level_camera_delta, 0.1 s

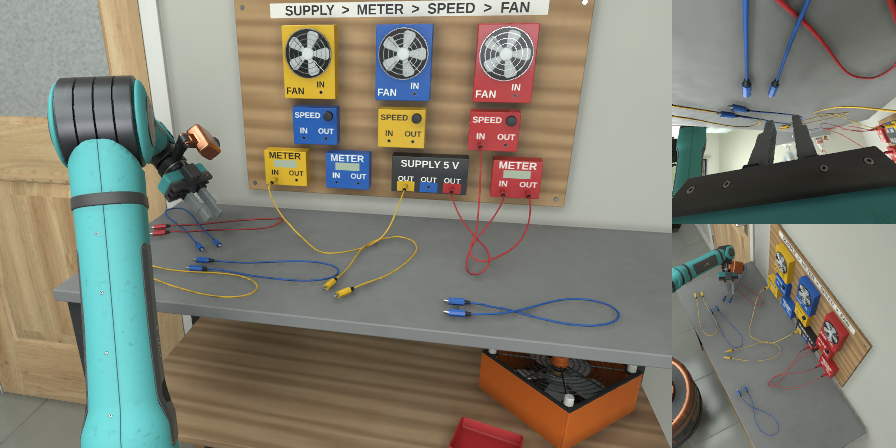R -286 426 1133, 64 65 -42, 55 -1 83, 24. Camera 499, -1 37 93, 100 2 0

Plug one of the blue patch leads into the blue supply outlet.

R496507501500503502500
